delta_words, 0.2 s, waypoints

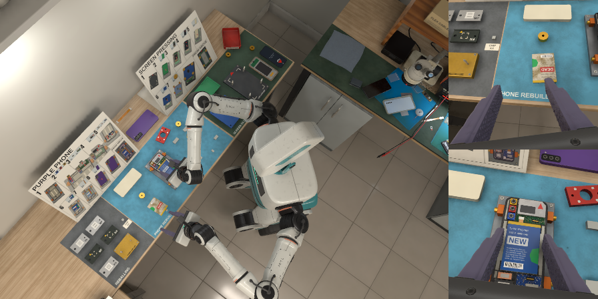R -130 1674 438, -48 80 35, 59 0 81, 60. L -111 1613 184, -58 77 27, 41 0 91, 67. Base. Camera 2499, 8 95 30, 100 -8 0

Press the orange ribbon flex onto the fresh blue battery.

R left 10 up 30 away 30 tipaway 0 open 40 L right 0 tipaway 0 B500500500
